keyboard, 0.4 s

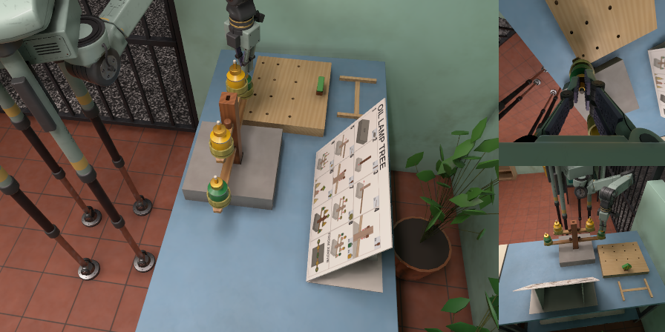R -43 793 914, 0 100 0, 78 0 -63, 9. Base. Camera 1033, -3 82 58, 100 4 0

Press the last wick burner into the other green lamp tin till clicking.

> r7 x9
